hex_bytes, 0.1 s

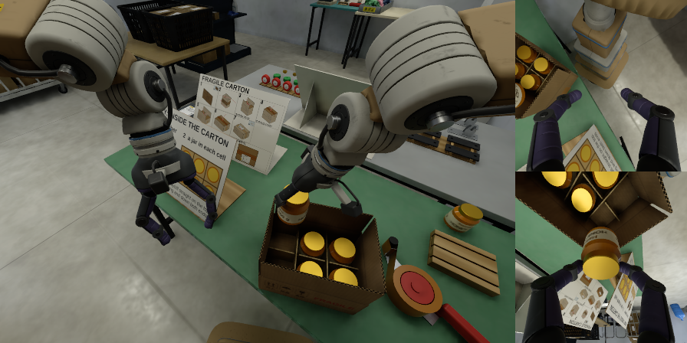R 81 358 273, -17 94 29, -86 0 -50, 48, tips 0 -33 146, 0 32 146. L -127 346 187, 17 90 -39, -91 0 -41, 60, tips 0 38 146, 0 -38 147. Base. Camera 627, 0 72 69, 100 0 0

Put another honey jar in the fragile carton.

84C800915800800800BB98008008008008008007FC7FD7FF80080080085D800800800800800800800800800
